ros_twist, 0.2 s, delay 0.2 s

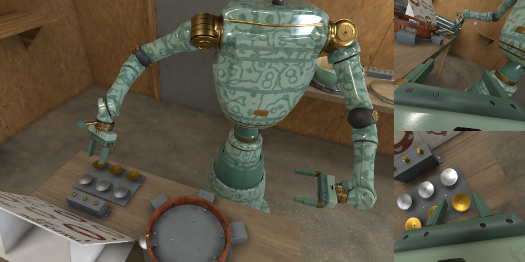R 280 -646 893, 40 -29 -87, -59 -81 -1, 58. L 383 120 886, -27 -96 -7, -95 26 15, 110. Base. Camera 953 -275 1590, -77 2 -63, -1 100 4

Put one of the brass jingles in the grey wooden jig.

right_twist: {linear: {x: 0.003, y: -0.002, z: -0.041}, angular: {x: 0.00, y: 0.00, z: 0.00}}
right_gripper: {position: 0.058}
left_twist: {linear: {x: 0.000, y: 0.000, z: 0.000}, angular: {x: 0.00, y: 0.00, z: 0.00}}
left_gripper: {position: 0.110}
cmd_vel: {linear: {x: 0.000, y: 0.000}, angular: {z: 0.00}}
